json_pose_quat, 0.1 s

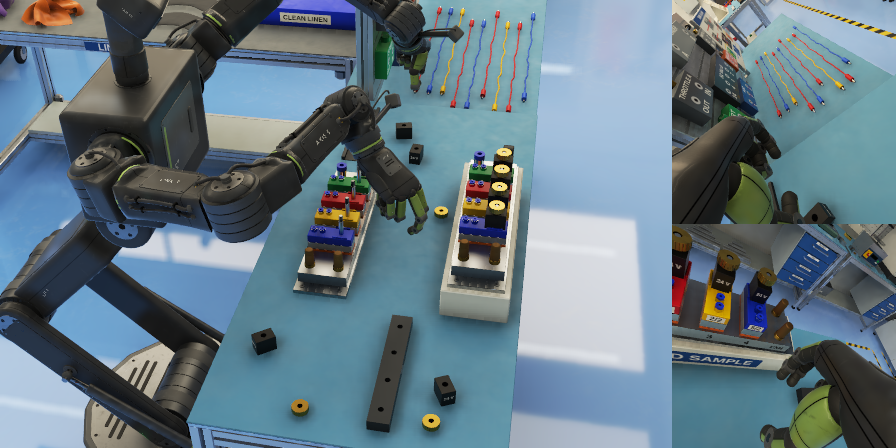R 541 -108 133, 0 2 -100, 86 -51 -1, 52, tips 15 13 124, 23 80 125, 6 80 125, -10 40 66, -22 39 59. L 508 388 131, 0 3 -100, -3 -100 -3, 24, tips 17 -20 106, 16 -74 107, 7 -44 74, -10 -40 66, -21 -39 60. Base. Camera 722 -1368 1122, -18 77 -62, 98 21 -3
{"right": {"position": [0.541, -0.108, 0.133], "rotation": [0.008, -0.869, -0.496, -0.007], "gripper": 0.052, "thumb": [0.015, 0.013, 0.124], "index": [0.023, 0.080, 0.125], "middle": [0.006, 0.080, 0.125], "ring": [-0.010, 0.040, 0.066], "little": [-0.022, 0.039, 0.059]}, "left": {"position": [0.508, 0.388, 0.131], "rotation": [0.014, -1.000, 0.016, 0.000], "gripper": 0.024, "thumb": [0.017, -0.020, 0.106], "index": [0.016, -0.074, 0.107], "middle": [0.007, -0.044, 0.074], "ring": [-0.010, -0.040, 0.066], "little": [-0.021, -0.039, 0.060]}, "base": [0.000, 0.000, 0.000]}

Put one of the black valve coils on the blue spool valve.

{"right": {"position": [0.563, -0.158, 0.125], "rotation": [0.008, -0.893, -0.449, -0.005], "little": [-0.022, 0.039, 0.060]}, "left": {"position": [0.508, 0.389, 0.131], "little": [-0.021, -0.039, 0.059]}}
